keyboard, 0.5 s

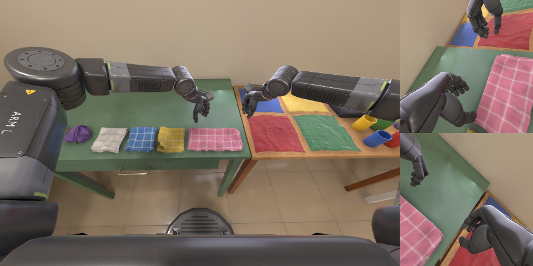R 218 459 459, -3 99 -17, -19 16 97, 18, tips 15 30 124, 21 63 126, 4 64 125, -13 64 122, -28 66 109. L 3 470 447, -6 98 -19, -59 -19 -78, 50, tips 15 -14 124, 21 -79 125, 4 -80 126, -13 -80 122, -28 -82 109. Base. Head 0 52. Camera 1417, 0 80 60, 100 0 0

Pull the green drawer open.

R> d19 r16 s13 i6 q1 L> d26 r4 s24 i4 e17 l1 x1
